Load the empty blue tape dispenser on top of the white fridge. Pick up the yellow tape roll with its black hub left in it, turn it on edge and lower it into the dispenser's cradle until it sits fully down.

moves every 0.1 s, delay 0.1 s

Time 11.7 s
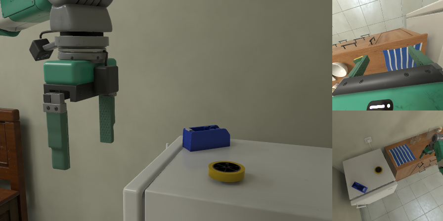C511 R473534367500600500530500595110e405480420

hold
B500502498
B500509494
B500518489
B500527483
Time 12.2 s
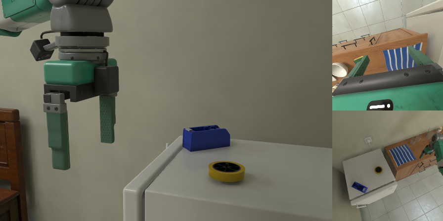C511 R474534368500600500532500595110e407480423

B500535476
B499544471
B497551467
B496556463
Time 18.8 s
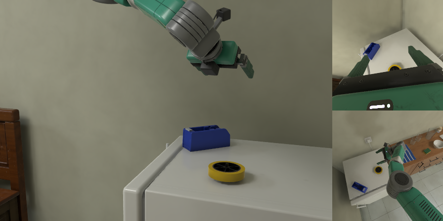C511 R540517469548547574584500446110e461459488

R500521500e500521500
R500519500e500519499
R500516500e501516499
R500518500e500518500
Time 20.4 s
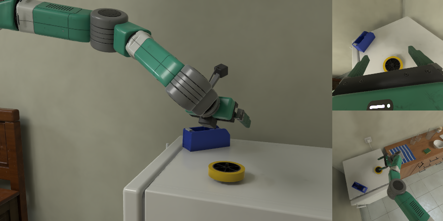C511 R540548469548547574584500446110e461491488

R500516500e501517500
R500520500e500521500
R500519500e500520500
R500518500e500518500
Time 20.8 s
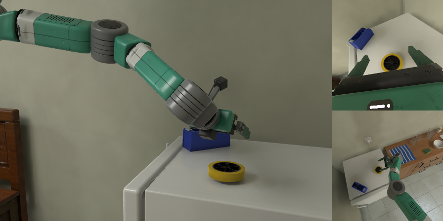C511 R540556469548547574584500446110e461498488

R500517500e501518500
R499520500e500520500
R500518500e500518499
R500516500e500515500
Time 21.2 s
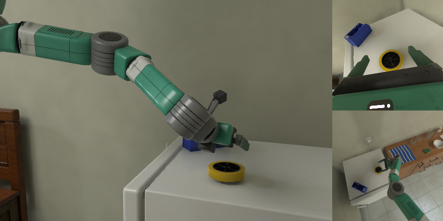C511 R540563469548547574584500446110e461506488

R500516500e501517500
R500519500e500520500
R500518500e500518499
R500515500e500515500
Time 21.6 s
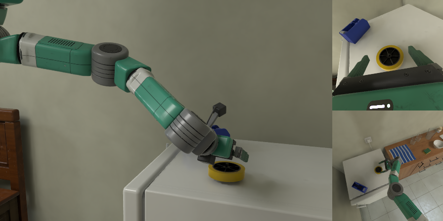C511 R540571469548547574584500446110e461513488

R500511500e501512501
R500507500e501509501
hold
hold
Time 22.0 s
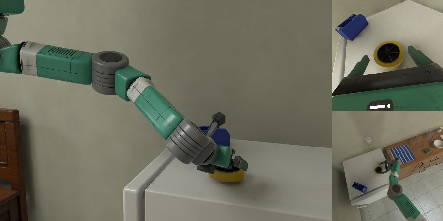C511 R540575468548547574584500446110e461517488

hold
hold
hold
R502505504
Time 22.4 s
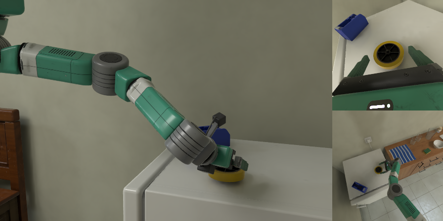C511 R540575469548547574584500446110e461517488

R504510508
R505514510
R506515510
R505514510
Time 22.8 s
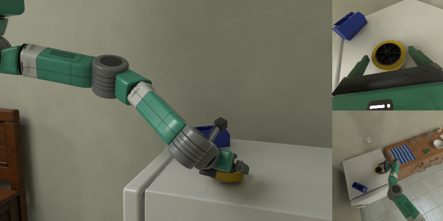C511 R542580472547547574584500446110e460520488

R505512509500500500500
R504509507
R502506503
R501503501
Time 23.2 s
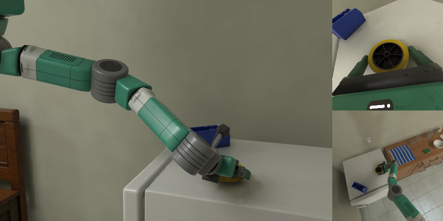C511 R544584475547547575584500446110e460523488

hold
R500500500
R500500500500500500460
R500500500500500500460
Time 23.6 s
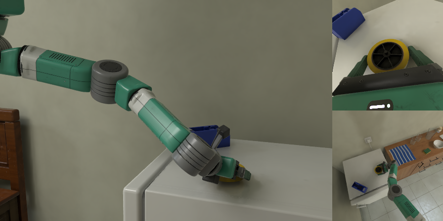C511 R544584475547547575584500446105e460523488

R500500500500500500460
R500500500500500500490
R500500500500500500490
R500500500500500500490
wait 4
R500491500499499500500
R500481500497499500500
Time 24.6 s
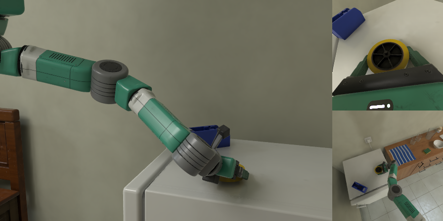C511 R544584475547547575584500446099e460522489

R501474501492497500500
R500471503488495500500
R499471507485494500500
R500472511484493500500e500480527
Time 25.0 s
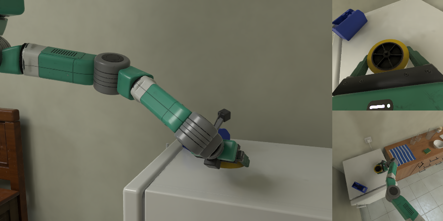C511 R544573476544557570587493451099e461515497

R500474517483492500500e498480530
R500476521482493501500
R499480526482493501500
R499483531483493500500
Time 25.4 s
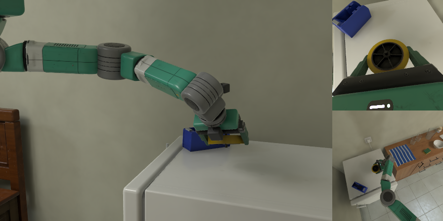C511 R543562483537573557591483463099e460508512

R500486534483493500500
R500489537482493500500
R499493539483493500500
R499496541483493500500
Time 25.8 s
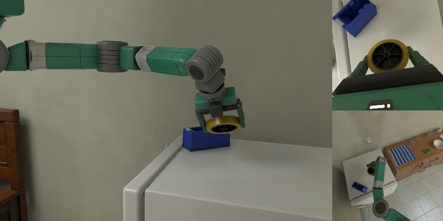C511 R543556498531586541595475479099e455507528

R500498542483493500500
R500500541483493500500e485505528
R499501542482493500500e484506527
R499502541482493500500e484506524
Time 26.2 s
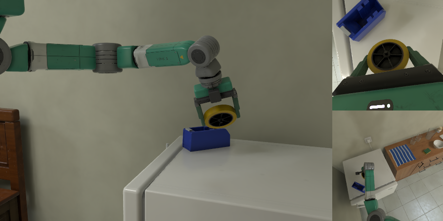C511 R543556516528594521596473495099e448510541

R500503539483493500500e486510518
R500502537483493500500e489509514
R500503535483493500500e490508511
R500502533483493500500e493506507
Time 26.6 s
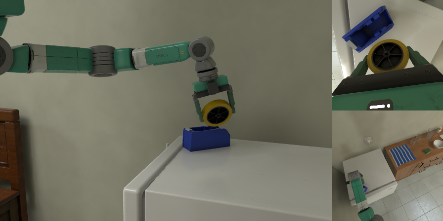C511 R543557532526597499596474512099e443513547

R500503528483493500500e496505504
R500503523483493500500
R500502518485493500500
R500501513487494500500
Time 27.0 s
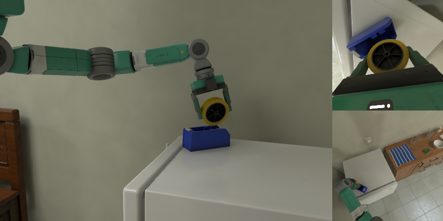C511 R543558543527594477594480528099e442515548

R500500507489495500500
R500500504491496500500
R501500502494498500500
R501500501496499500500
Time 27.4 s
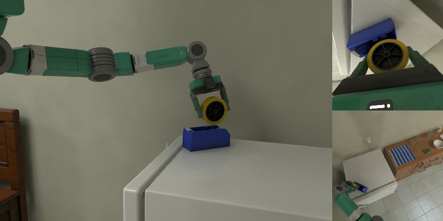C511 R543558547529589464592485537099e443515547

R500499500497499500500
R499500501498499500500
R500500501
hold
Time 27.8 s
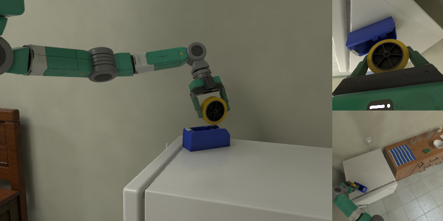C511 R543558547529588462591486539099e443515546

hold
hold
hold
R499501496500498500500
R497504493500497500500
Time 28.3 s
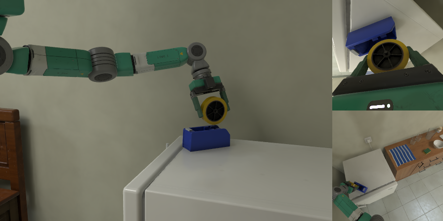C511 R543558547529588462591486539099e442516547

R497509495
R499513498499499500500
R500518499
R500523500
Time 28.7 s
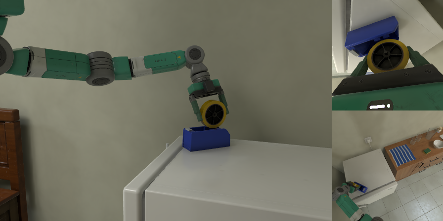C511 R542562545530588462590487542099e440521548

R500522500
R500517500
R500513501
R500510501
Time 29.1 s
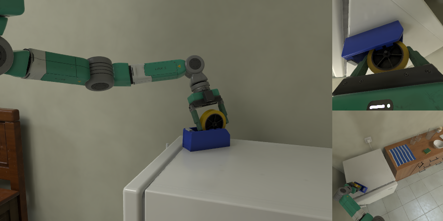C511 R542571545530587462590487542099e440524547

R501506500
R500505500
R500503500
R500502500
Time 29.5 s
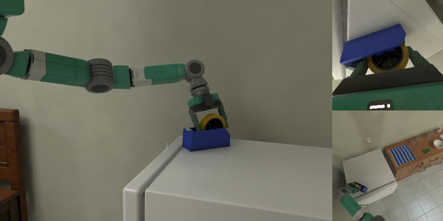C511 R542574545530587462590487542099e440525547

hold
hold
hold
R500501500500500500511
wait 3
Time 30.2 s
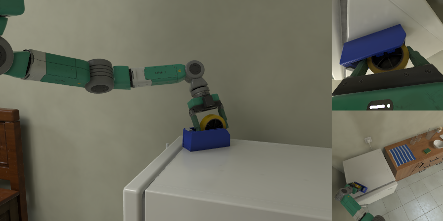C511 R543574545530587462590487542101e441525547

hold
hold
R499498500
R497492501
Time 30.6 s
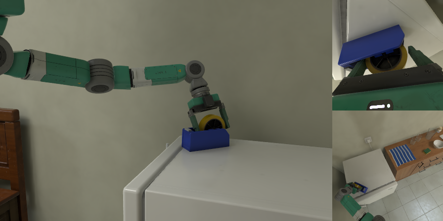C511 R543574545530587462590487542110e441525547

R496483503e496491509
R496476506
R495469508
R494463508
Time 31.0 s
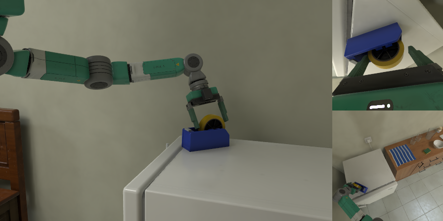C511 R541564547531587462590486542110e438521551

R493459509
R493458509
R493461508
R493466507
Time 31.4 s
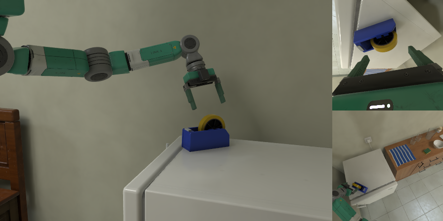C511 R538547551531587463590486542110e437514553

R495474506
R497482504
R498489502e501491501
R499495500e499493502
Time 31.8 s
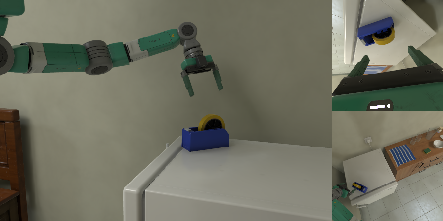C511 R536538553530587462590487542110e437509554

Re499498501
hold
R500500500
hold
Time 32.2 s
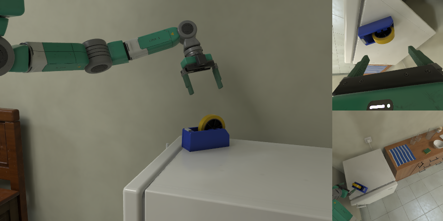C511 R536538553530587462590487542110e437508554

hold
hold
hold
hold
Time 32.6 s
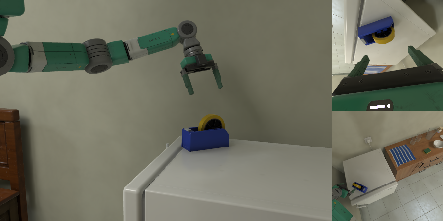C511 R536538553530587462590487542110e437508554

hold
hold
hold
hold
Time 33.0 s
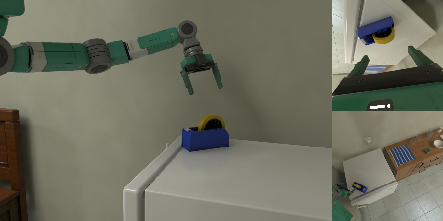C511 R536538553530587462590487542110e437508554

done
